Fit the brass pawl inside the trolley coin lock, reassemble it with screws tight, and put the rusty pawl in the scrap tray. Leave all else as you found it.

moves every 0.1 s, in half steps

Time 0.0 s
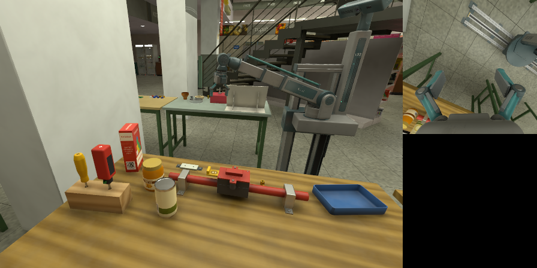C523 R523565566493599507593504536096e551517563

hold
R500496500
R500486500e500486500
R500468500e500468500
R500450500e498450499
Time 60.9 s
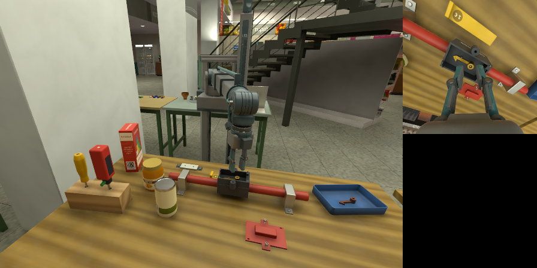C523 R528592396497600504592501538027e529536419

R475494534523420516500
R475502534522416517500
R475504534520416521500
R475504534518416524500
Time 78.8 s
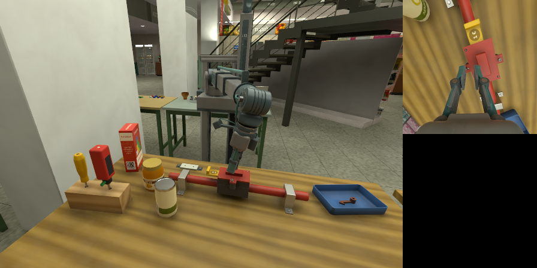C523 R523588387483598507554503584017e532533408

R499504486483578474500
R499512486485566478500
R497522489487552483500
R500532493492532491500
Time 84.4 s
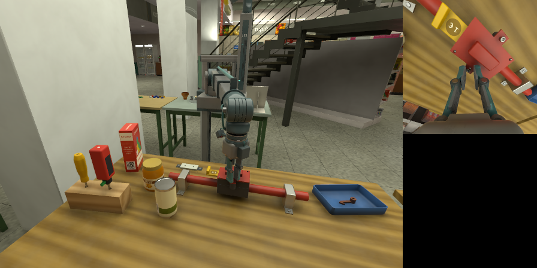C523 R524595385500600500587500550016e524539410

R503496502
hold
R502498501500500500484
hold
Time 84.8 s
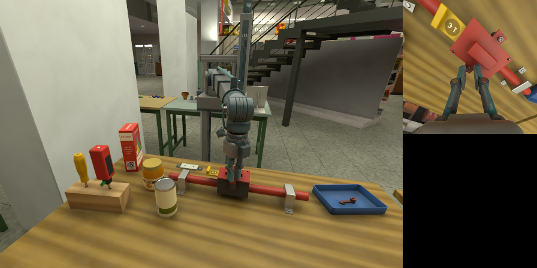C523 R524595385500600500587500550016e524538410

hold
hold
hold
R500500500
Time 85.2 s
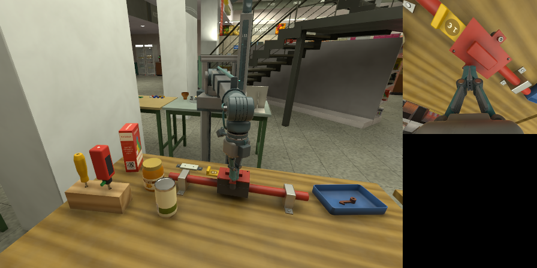C523 R525595385500600500587500550000e525538410

hold
hold
R500496500
R498494499500500500524
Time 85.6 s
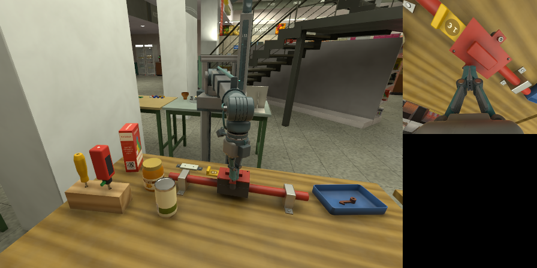C523 R524595385500600500587500550000e524538410

hold
R497496498
hold
hold
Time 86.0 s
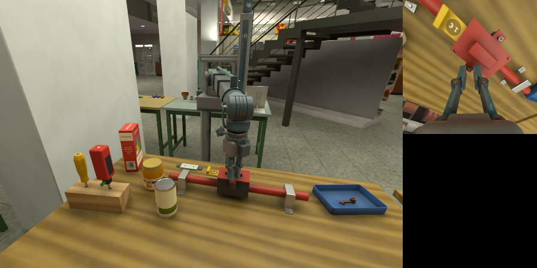C523 R524594385500600500587500550021e524537410

hold
hold
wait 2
R500500500500506500494
R500500500500514500500
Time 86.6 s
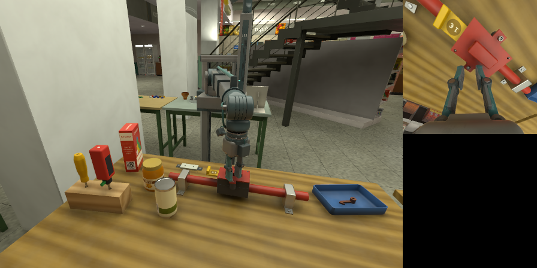C523 R524594385500600500587500550024e524537410

R500500500500526500500
R500500500498534499500
R500500500498542499500
R498500499500544500500
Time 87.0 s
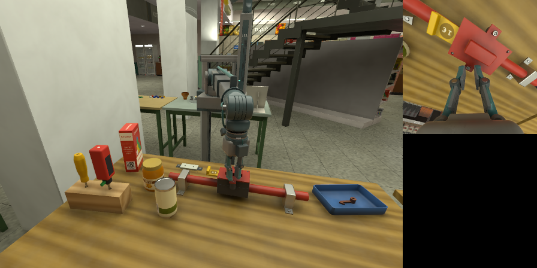C523 R524594385500600500594500534018e524537410

R498500499500546500500
R498498499500546500500
R499498502500544500500
R499498502500540500500
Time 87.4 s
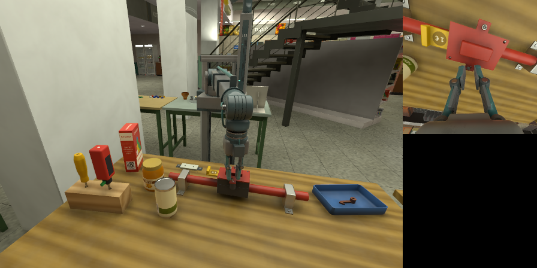C523 R524594385500600500600500509018e524537410

R499502502500532500500
R500506500500522500500
R500512500500512500500
R500516500
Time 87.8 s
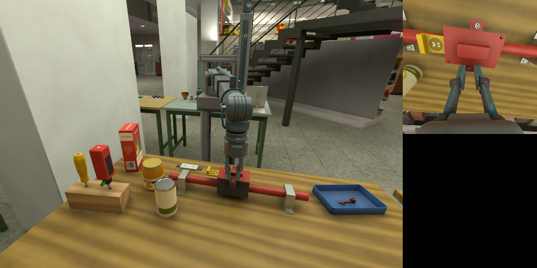C523 R524595385500600500600500493018e524538410

hold
R503506499
hold
R503500499500500500482
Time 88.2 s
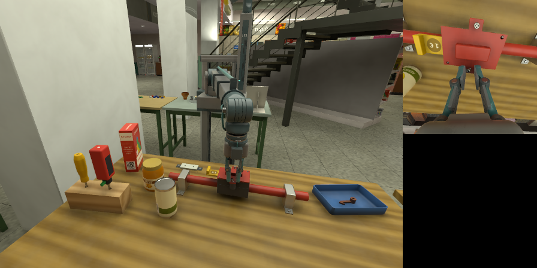C523 R524596385500600500600500493018e524539410

hold
hold
hold
hold
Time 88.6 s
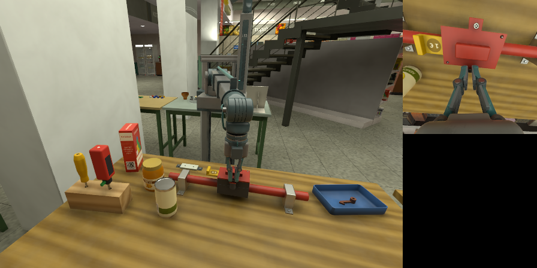C523 R524596385500600500600500493008e524539410

hold
R500502500500500500510
hold
hold
hold
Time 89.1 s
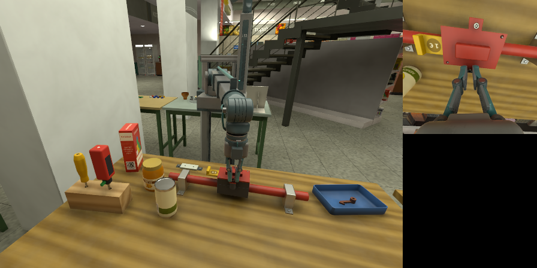C523 R524596385500600500600500493015e524539410

R500500500
hold
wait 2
R496480500502498501540
R487462499504494500540
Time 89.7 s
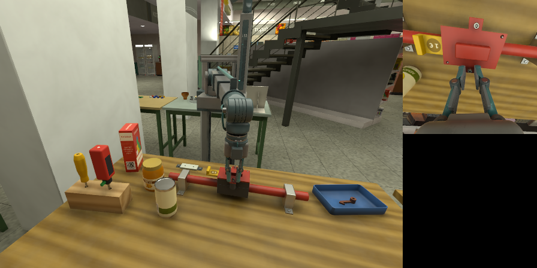C523 R524595385500600500600500493018e524539410

R454460496516476505540
R418472494527458509540
R385484491537440512540
R367490490543430513537
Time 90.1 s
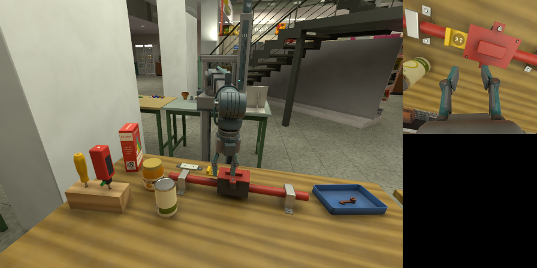C523 R516590384496600509600503508046e517534403

R360492490546426517500
R355492490546424520500
R355492487543424525500
R353490486540424530500
